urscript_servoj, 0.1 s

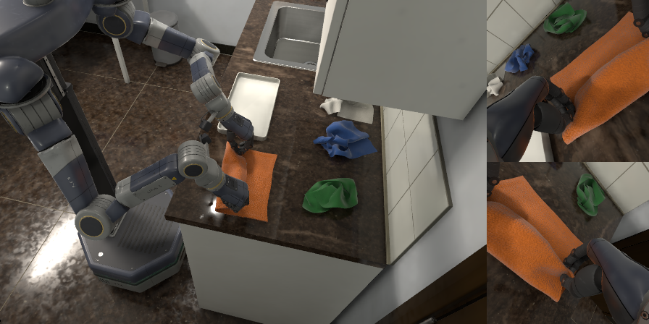R joints 32 41 -46 94 29 -91 8, 536 -171 936, -12 -3 -99, 96 26 -12, 1, tips 16 42 122, 23 58 125, 6 58 124, -10 43 56, -22 41 51. L joints 20 58 -75 95 28 -91 63, 509 29 935, -8 -1 -100, -100 -1 8, 0, tips 15 -47 121, 20 -56 124, 4 -54 124, -13 -52 122, -27 -54 109. Torso joints 604. Base. Camera 658 -655 1761, -11 61 -79, 97 23 3
servoj([0.5648, 0.7177, -0.8113, 1.6462, 0.5008, -1.5847, 0.1407]) # right
rq_move(252) # right
set_thumb([0.016, 0.042, 0.122]) # right
set_index([0.023, 0.058, 0.125]) # right
set_middle([0.006, 0.058, 0.124]) # right
set_ring([-0.010, 0.043, 0.056]) # right
set_little([-0.022, 0.041, 0.051]) # right
servoj([0.3476, 1.0143, -1.3118, 1.6633, 0.4968, -1.5883, 1.1024]) # left
rq_move(255) # left
set_thumb([0.015, -0.047, 0.121]) # left
set_index([0.020, -0.056, 0.124]) # left
set_middle([0.004, -0.054, 0.124]) # left
set_ring([-0.013, -0.052, 0.122]) # left
set_little([-0.027, -0.054, 0.109]) # left
set_torso([0.604])
set_base([0.000, 0.000, 0.0000])

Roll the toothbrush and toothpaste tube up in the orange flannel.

servoj([0.5656, 0.7208, -0.8088, 1.6511, 0.5038, -1.5918, 0.1413]) # right
rq_move(255) # right
set_thumb([0.016, 0.052, 0.118]) # right
set_index([0.022, 0.051, 0.122]) # right
set_middle([0.006, 0.054, 0.122]) # right
set_ring([-0.011, 0.043, 0.056]) # right
set_little([-0.021, 0.041, 0.052]) # right
servoj([0.3461, 1.0183, -1.3068, 1.6650, 0.5007, -1.5936, 1.1009]) # left
set_thumb([0.017, -0.054, 0.118]) # left
set_index([0.020, -0.049, 0.122]) # left
set_middle([0.004, -0.052, 0.123]) # left
set_ring([-0.013, -0.053, 0.122]) # left
set_base([0.000, 0.000, -0.0001])
